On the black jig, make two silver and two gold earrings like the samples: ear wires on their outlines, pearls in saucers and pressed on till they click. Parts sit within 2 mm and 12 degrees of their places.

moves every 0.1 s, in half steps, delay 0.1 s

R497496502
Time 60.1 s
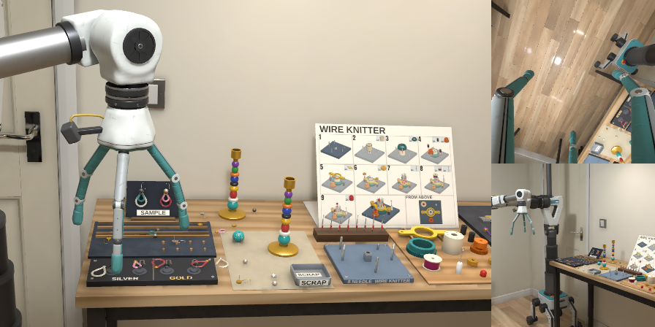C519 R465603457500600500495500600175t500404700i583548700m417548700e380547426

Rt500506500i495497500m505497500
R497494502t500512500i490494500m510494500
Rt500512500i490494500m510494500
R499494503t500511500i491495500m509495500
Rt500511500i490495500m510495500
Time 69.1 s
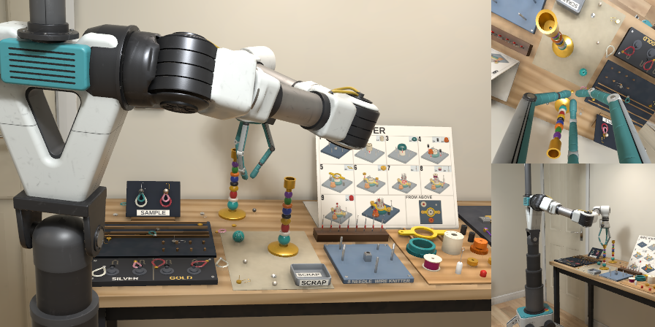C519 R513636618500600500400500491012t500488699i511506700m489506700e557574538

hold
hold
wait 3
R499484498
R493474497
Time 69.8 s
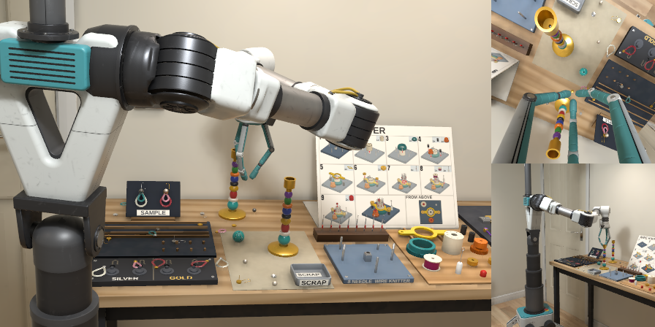C519 R512636618500600500400500491012t500488699i511506700m489506700e557574538

R473482486500496500500
R446506472500494500500
R418536456500490500500
R397560445500488500500
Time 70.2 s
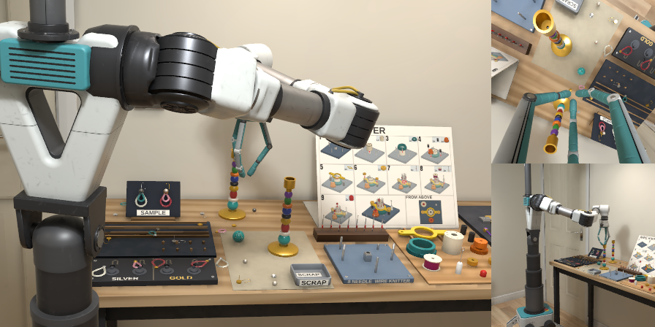C519 R510634616500600500401500489012t500488699i511506700m489506700e557574539

R383574437500486500500
R375580435500486500500
R373584431500486500500
R374584433500486500500
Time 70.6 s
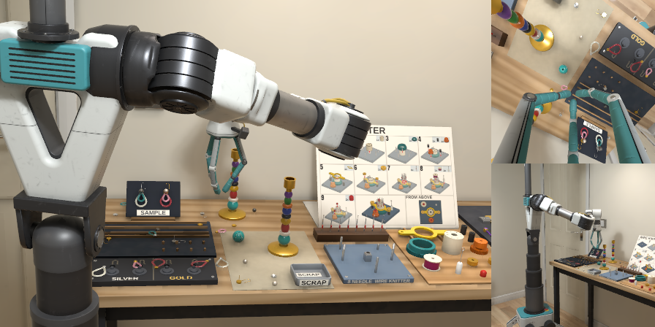C519 R493645608501600500402501483012t500488699i511506700m489506700e554581540

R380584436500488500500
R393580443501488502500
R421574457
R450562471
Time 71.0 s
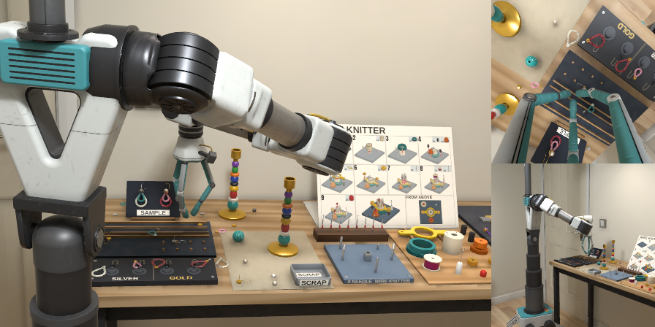C519 R475659598501600500403501476012t500488699i511506700m489506700e546591542

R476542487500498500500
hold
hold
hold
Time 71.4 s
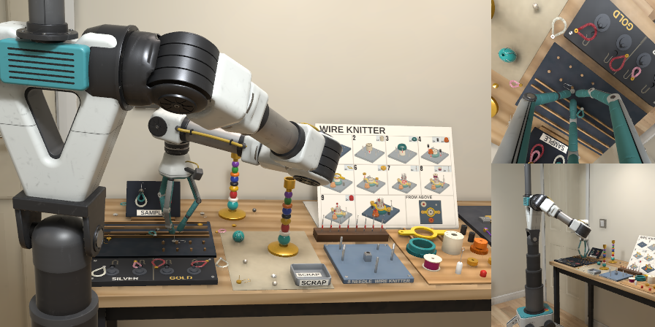C519 R469667595500600500404500474012t500488699i511506700m489506700e543596542

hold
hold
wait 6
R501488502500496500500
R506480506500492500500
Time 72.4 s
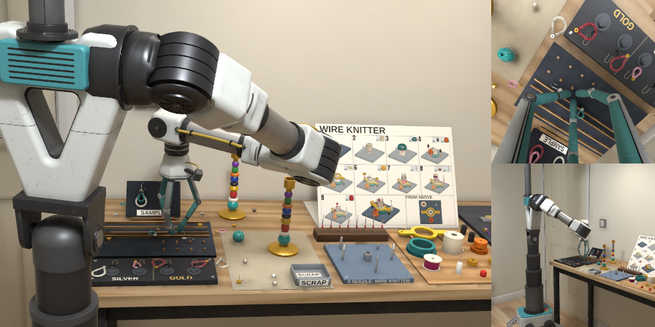C519 R469667595500600500404500474012t500488699i511506700m489506700e543596542

R520480518500482500500
R531488528500472500500
R532504530500472500500
R525516522500478500500
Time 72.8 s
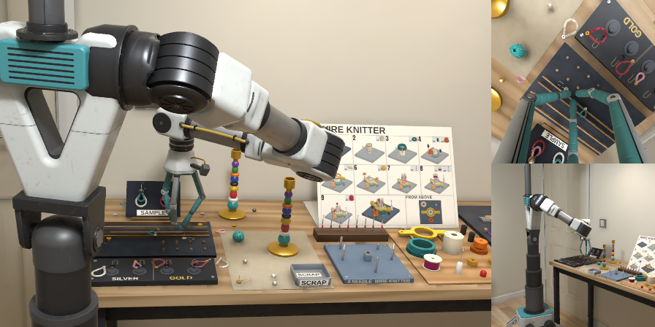C519 R472665598500600500407500464012t500488699i511506700m489506700e544594542

R512516512
R505510504500494500500
hold
hold
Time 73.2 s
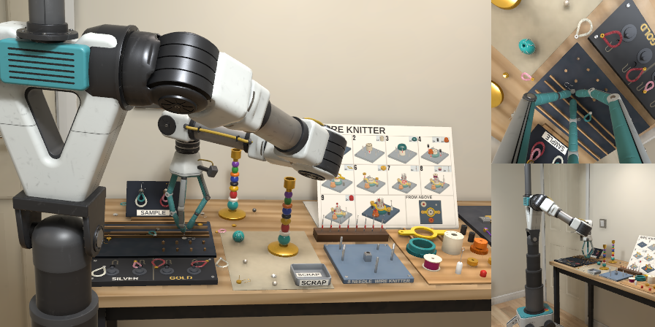C519 R474667600500600500410500457012t500488699i511506700m489506700e545593542

R499498498
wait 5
R497508499
R497518499
R497526499
